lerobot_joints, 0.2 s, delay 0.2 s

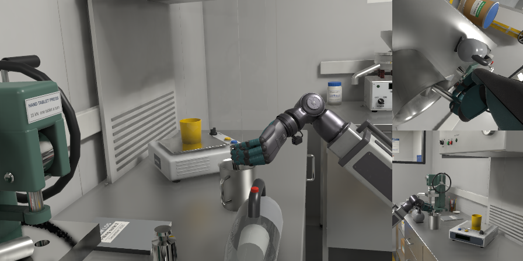R joints 54 131 26 43 -81 -137, 465 -364 1004, 71 -67 -24, 55 73 -42, 12, tips 15 33 122, 21 60 122, 3 60 123, -12 60 119, -28 58 107. Torso joints 277. Camera 1062 493 1315, -48 -85 -22, -86 50 -6
{"j1.pos": 54.3, "j2.pos": 131.4, "j3.pos": 26.3, "j4.pos": 42.6, "j5.pos": -81.0, "j6.pos": -136.6, "grip.pos": 13, "thumb_x.pos": 15.2, "thumb_y.pos": 33.2, "thumb_z.pos": 121.9, "index_x.pos": 21.1, "index_y.pos": 59.9, "index_z.pos": 122.1, "middle_x.pos": 3.5, "middle_y.pos": 60.3, "middle_z.pos": 122.7, "ring_x.pos": -12.3, "ring_y.pos": 60.1, "ring_z.pos": 119.2, "little_x.pos": -28.1, "little_y.pos": 58.1, "little_z.pos": 107.5, "t1.pos": 276.7}

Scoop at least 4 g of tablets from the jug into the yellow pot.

{"j1.pos": 58.5, "j2.pos": 129.6, "j3.pos": 29.5, "j4.pos": 53.5, "j5.pos": -84.2, "j6.pos": -141.8, "grip.pos": 0, "thumb_x.pos": 16.6, "thumb_y.pos": 53.2, "thumb_z.pos": 114.0, "index_x.pos": 20.2, "index_y.pos": 50.2, "index_z.pos": 119.4, "middle_x.pos": 4.1, "middle_y.pos": 52.1, "middle_z.pos": 119.2, "ring_x.pos": -12.6, "ring_y.pos": 56.7, "ring_z.pos": 118.1, "little_x.pos": -28.0, "little_y.pos": 58.0, "little_z.pos": 107.5, "t1.pos": 276.7}
